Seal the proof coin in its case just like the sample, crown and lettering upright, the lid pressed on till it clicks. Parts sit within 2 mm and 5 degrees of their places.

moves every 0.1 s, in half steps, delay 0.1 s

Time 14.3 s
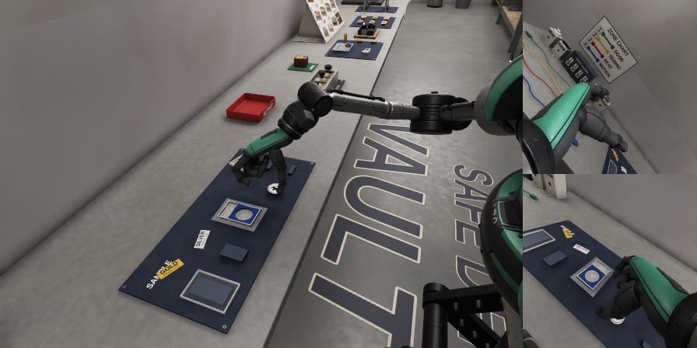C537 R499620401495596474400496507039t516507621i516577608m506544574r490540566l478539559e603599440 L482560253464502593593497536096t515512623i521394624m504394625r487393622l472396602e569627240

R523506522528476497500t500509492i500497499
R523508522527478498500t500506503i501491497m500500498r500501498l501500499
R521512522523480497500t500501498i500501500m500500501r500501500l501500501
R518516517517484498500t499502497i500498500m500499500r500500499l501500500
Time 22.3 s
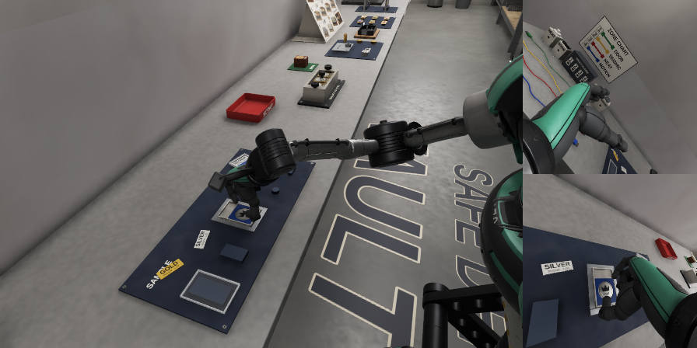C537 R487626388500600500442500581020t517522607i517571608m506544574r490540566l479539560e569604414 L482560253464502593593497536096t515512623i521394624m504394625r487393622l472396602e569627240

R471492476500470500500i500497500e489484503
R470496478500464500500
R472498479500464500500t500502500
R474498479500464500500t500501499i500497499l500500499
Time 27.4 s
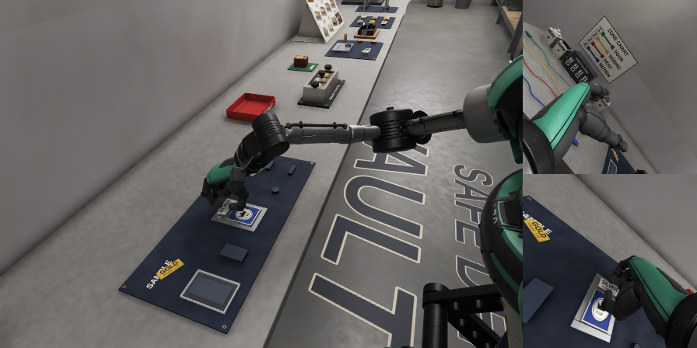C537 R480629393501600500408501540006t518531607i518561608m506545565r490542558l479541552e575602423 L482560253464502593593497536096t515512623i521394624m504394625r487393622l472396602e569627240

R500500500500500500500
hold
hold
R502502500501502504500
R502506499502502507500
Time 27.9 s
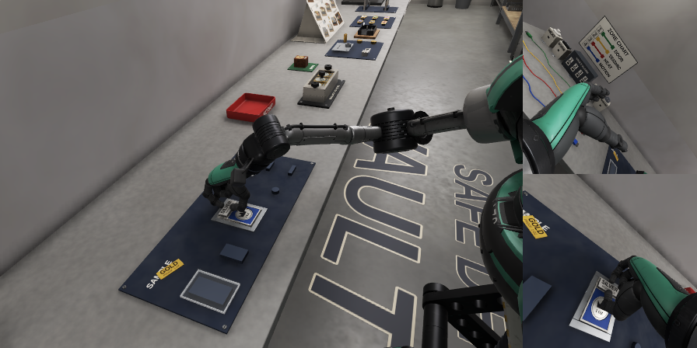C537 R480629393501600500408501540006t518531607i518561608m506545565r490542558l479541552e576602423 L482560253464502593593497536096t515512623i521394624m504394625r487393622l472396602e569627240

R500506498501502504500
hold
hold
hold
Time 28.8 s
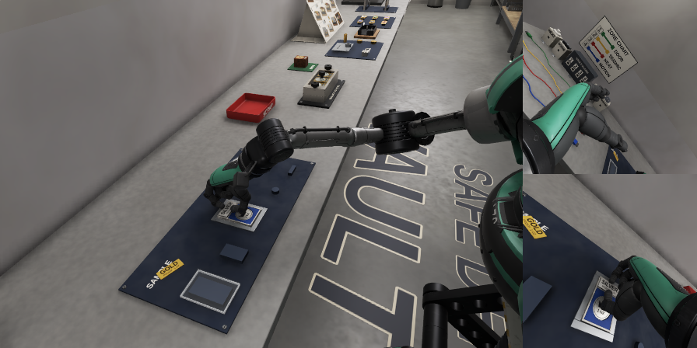C537 R480630393498600501409498541007t518531606i518561608m506545565r490542558l479541552e576603423 L482560253464502593593497536096t515512623i521394624m504394625r487393622l472396602e569627240

Rt500497500i500505500m500499504r500499502l500499502
Ri499504500m500500506r500497503l500499504
Rm500499507r500499506l500499503
Rm500500505
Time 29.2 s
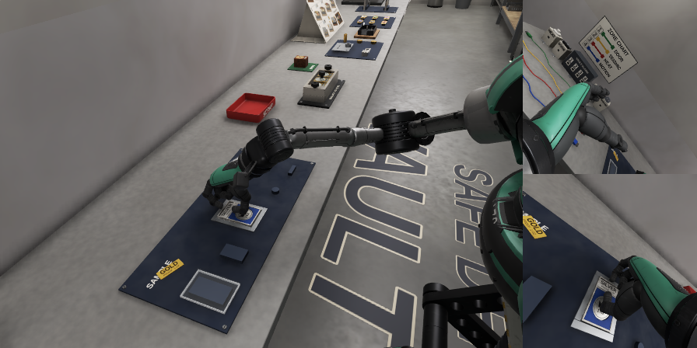C537 R480630393498600501409498541013t518527607i518566608m506544569r490540560l478540555e576603423 L482560253464502593593497536096t515512623i521394624m504394625r487393622l472396602e569627240

Rm500500504l500500502
R500494500i500500499r500500502
R500484500r500500502
R500482500l500500502
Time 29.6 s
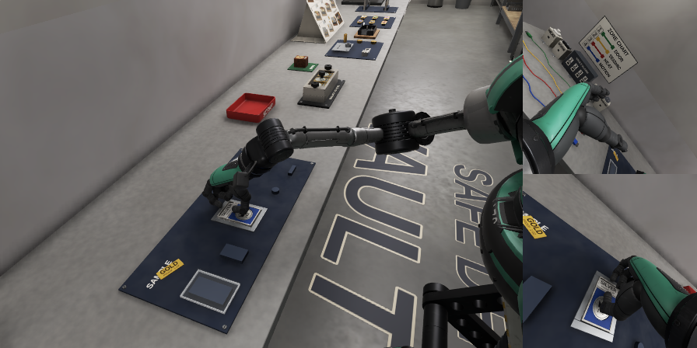C537 R480629393498600501409498541013t518527607i517567608m506544574r490541564l478540557e576602423 L482560253464502593593497536096t515512623i521394624m504394625r487393622l472396602e569627240

R500490500
hold
Rl501500501
hold
R500504500
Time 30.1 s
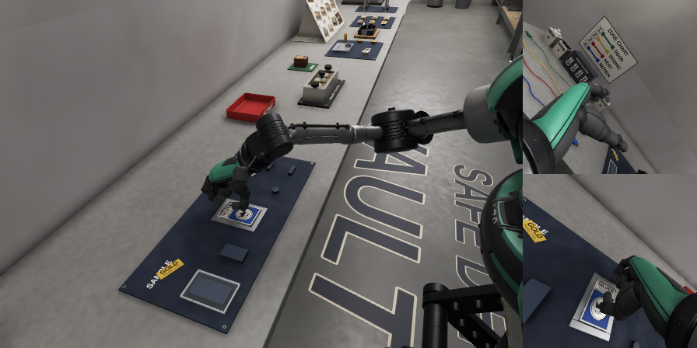C537 R480627393498600501409498541013t518527607i517567607m506544574r490541566l479540559e576602423 L482560253464502593593497536096t515512623i521394624m504394625r487393622l472396602e569627240

R500510502
R498514501
R498514501l500499500
R500510502
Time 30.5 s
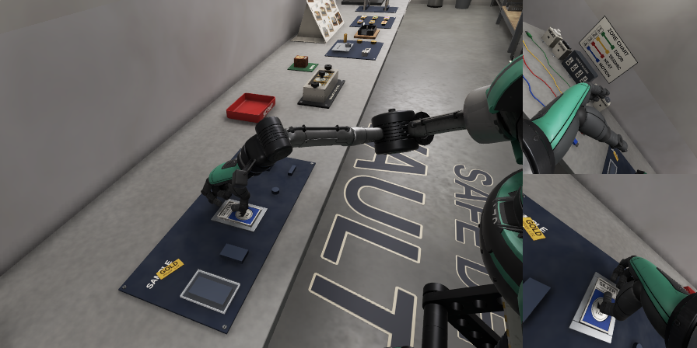C537 R480630393498600501409498541013t518527607i517567607m506544574r490541566l479539559e576603423 L482560253464502593593497536096t515512623i521394624m504394625r487393622l472396602e569627240

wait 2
Rt499500500
hold
R500500500
R498500501
R496500501
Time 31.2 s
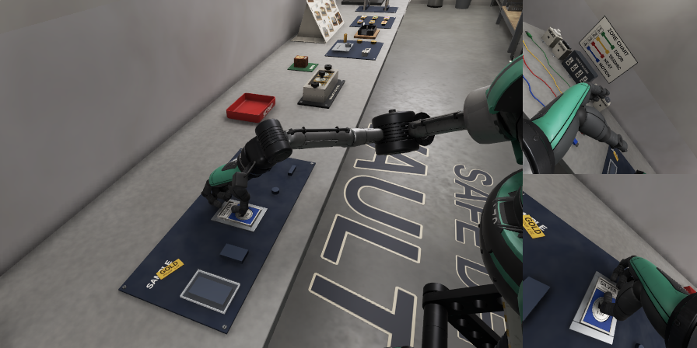C537 R480630393498600501409498541013t517527606i517567607m506544574r490541566l479539559e576603423 L482560253464502593593497536096t515512623i521394624m504394625r487393622l472396602e569627240

R496500501
hold
R500498500
R502494500
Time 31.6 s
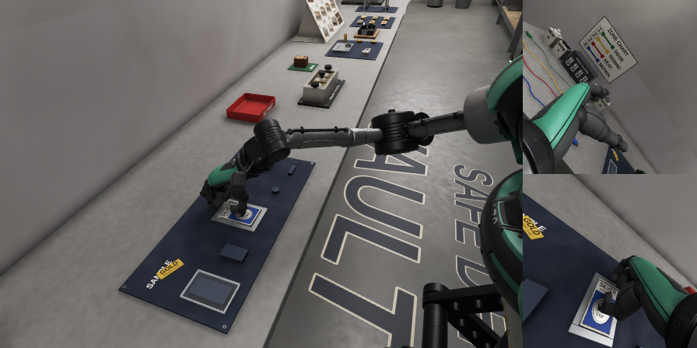C537 R479630394498600501409498541013t517527606i517567607m506544574r490541566l479539559e576603423 L482560253464502593593497536096t515512623i521394624m504394625r487393622l472396602e569627240

R504488499e499490506
R504486499
R504486499
R502488499
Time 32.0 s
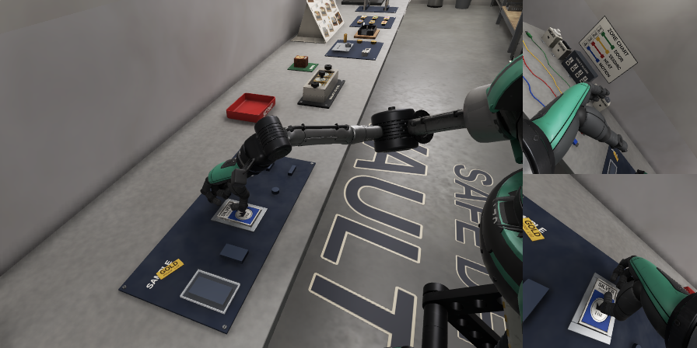C537 R480628393498600501409498542013t517527606i517567607m506544574r490541566l479539559e576601424 L482560253464502593593497536096t515512623i521394624m504394625r487393622l472396602e569627240

hold
hold
hold
R500488492498500501500t500494500i499506500
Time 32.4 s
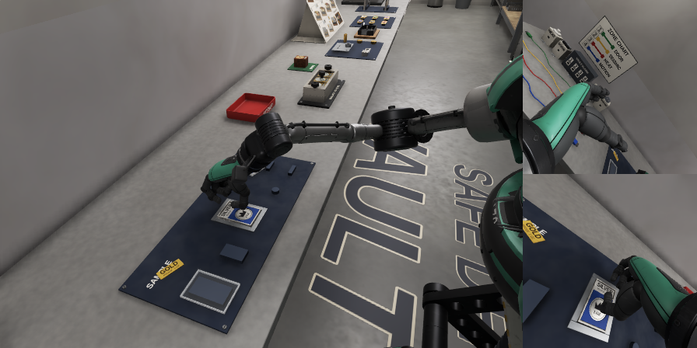C537 R480627393498600501409498541013t517527606i517567607m506544574r490541566l479539559e576601424 L482560253464502593593497536096t515512623i521394624m504394625r487393622l472396602e569627240

R500478482495500503500t498489502i498511500
R498476467491500504500t498487507i498516508
R497480452484500504500t498485513i499517516
R497484437478498507500t499483515i499514516
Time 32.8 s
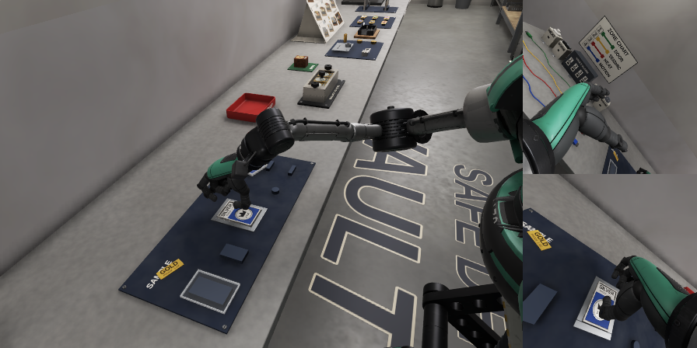C537 R479623388496600495409498542031t515516611i515580612m506544574r490541566l479539559e574601422 L482560253464502593593497536096t515512623i521394624m504394625r487393622l472396602e569627240

R497486429473498510500t500481511i500514509
R497488427470498511500t501487505
R497492427470500513500i500506500
R497496429468500513500t500498500e507524481
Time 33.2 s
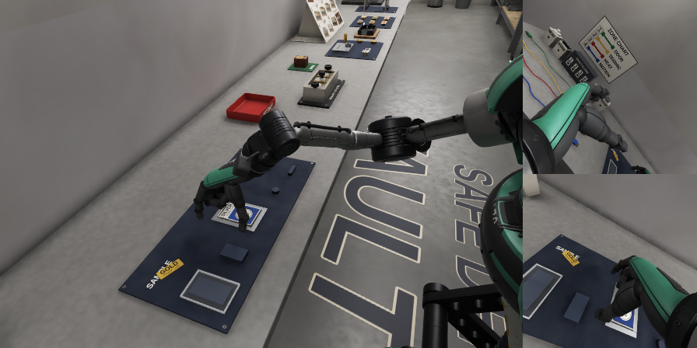C537 R478620372489596475409500541060t515496624i515597625m506544574r490541566l479539559e573607417 L482560253464502593593497536096t515512623i521394624m504394625r487393622l472396602e569627240

R497500429469498511500i500501500
R497500427470498511500
R498502425472498512500
R496506433477498509500
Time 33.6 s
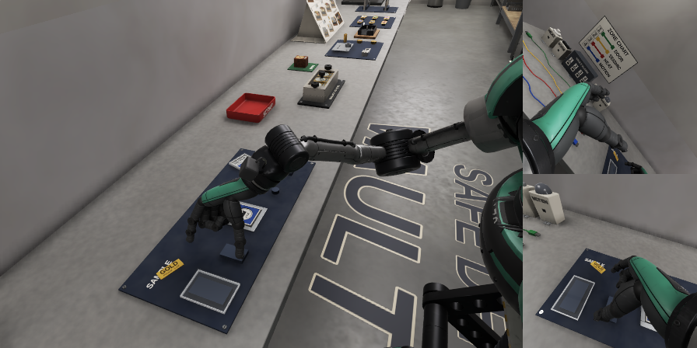C537 R477619355481587454408501540061t515495624i515599625m506544574r490541566l479539559e575612411 L482560253464502593593497536096t515512623i521394624m504394625r487393622l472396602e569627240

R497508444482500506500
R498510456486500505500
R499512471493500504500
R499508485
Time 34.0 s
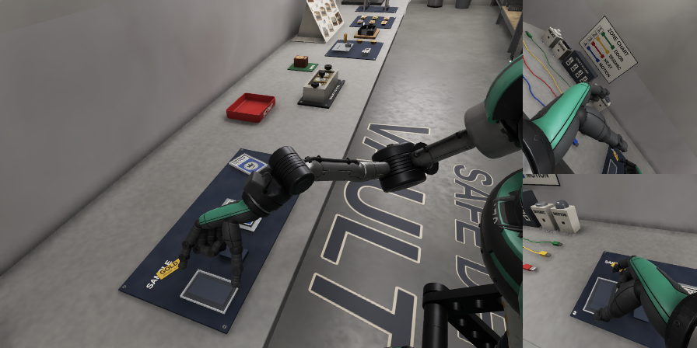C537 R476621343477579444408501539061t515495624i515599625m506544574r490541566l479539559e575616406 L482560253464502593593497536096t515512623i521394624m504394625r487393622l472396602e569627240

hold
hold
hold
R502510500
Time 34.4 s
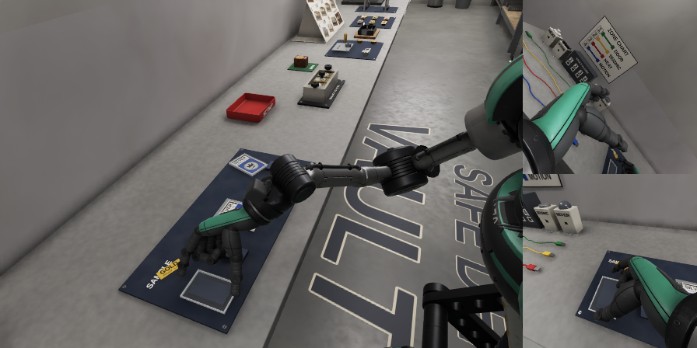C537 R476622342477579444408501540061t515495624i515599625m506544574r490541566l479539559e575616405 L482560253464502593593497536096t515512623i521394624m504394625r487393622l472396602e569627240

R504522499
R504526499500498500500
R502522500
R500512502
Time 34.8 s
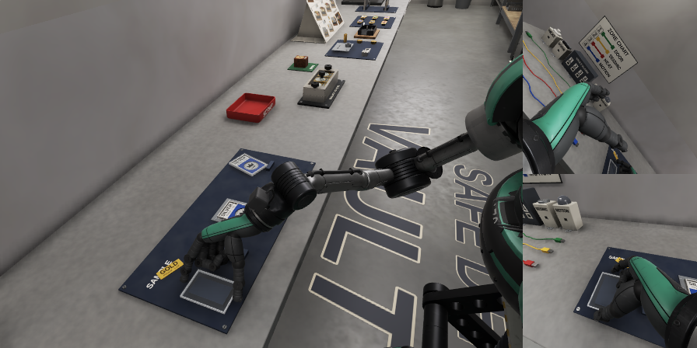C537 R477627342477579443408501539061t515495624i515599625m506544574r490541566l479539559e578618405 L482560253464502593593497536096t515512623i521394624m504394625r487393622l472396602e569627240

hold
R500500500
hold
Rt500503500i500496500
Rt500505500i500494500
Rt500505500
Rt500503501i500497501
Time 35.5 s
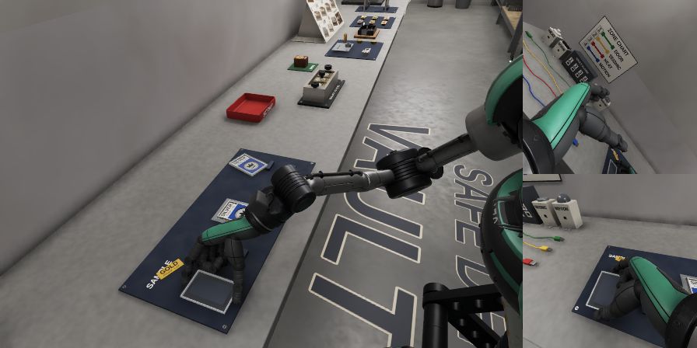C537 R476627342477579443408501539058t515497624i515595625m506544574r490541566l479539559e578618405 L482560253464502593593497536096t515512623i521394624m504394625r487393622l472396602e569627240

Rt500506501i500494501m500500498r500500498l500501498
Rm500500497r500500497l501500497
Rt500507501i500493501
Rm500500497r500500497l501501498
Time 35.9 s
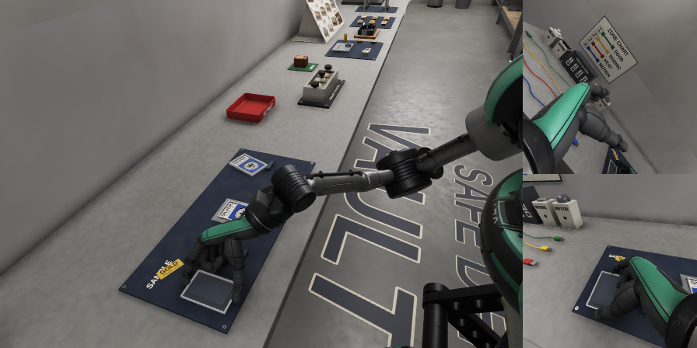C537 R476627342477579443408501539057t515498624i515595625m506544572r490541563l479539557e578618405 L482560253464502593593497536096t515512623i521394624m504394625r487393622l472396602e569627240

Rm500500497r500500497l500501498
Rm500500497
hold
R500498500m500500498r500501498l500501499
R500488500
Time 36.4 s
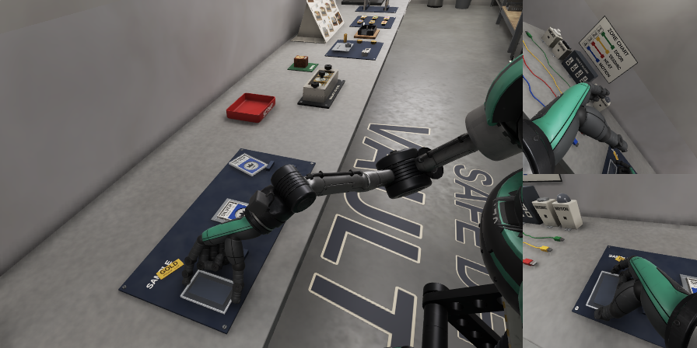C537 R476627342477579443408501539056t515498625i515595625m506544568r490541560l479540555e578618405 L482560253464502593593497536096t515512623i521394624m504394625r487393622l472396602e569627240

R501478504
R505476522e502490519
R508478543e510490533
R511482564e522492543
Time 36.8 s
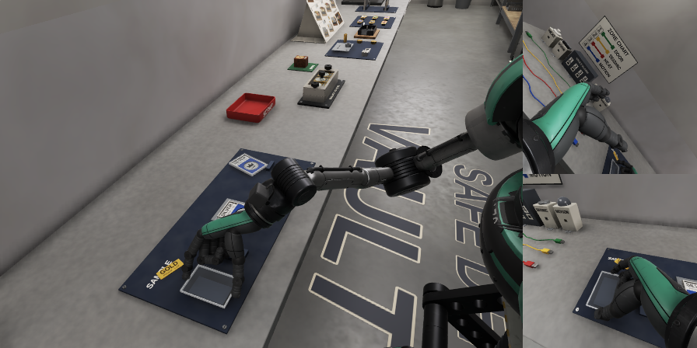C537 R477623345477579443408501539056t515498625i515595625m506544567r490542559l478541554e578616409 L482560253464502593593497536096t515512623i521394624m504394625r487393622l472396602e569627240

R513490580e532494547
R515494588e539492551
R518498593e545490552
R516500593e544488548
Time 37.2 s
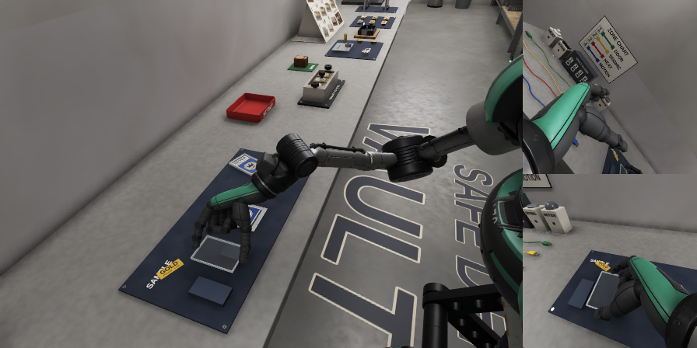C537 R480621362477579443408501539056t515498625i515595625m506544567r490542559l478541554e586614419 L482560253464502593593497536096t515512623i521394624m504394625r487393622l472396602e569627240

R516504584e541488541
R513506571e535488533
R509508556
R507512539
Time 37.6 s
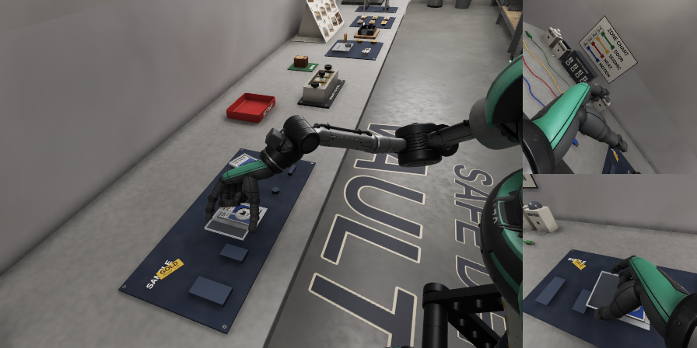C537 R483622380477579443408501539056t515498625i515595625m506544567r490542559l478541554e594612427 L482560253464502593593497536096t515512623i521394624m504394625r487393622l472396602e569627240

R505514522
R501508511500502500500
hold
hold
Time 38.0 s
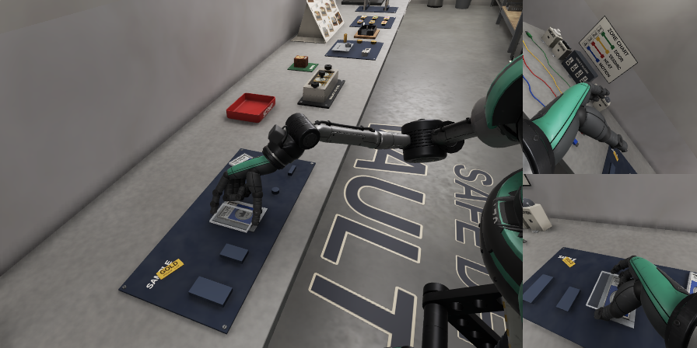C537 R484624384477579443408501539056t515498625i515595625m506544567r490542559l478541554e596612428 L482560253464502593593497536096t515512623i521394624m504394625r487393622l472396602e569627240

hold
R502500507
R506502516
R509504523
R510504527
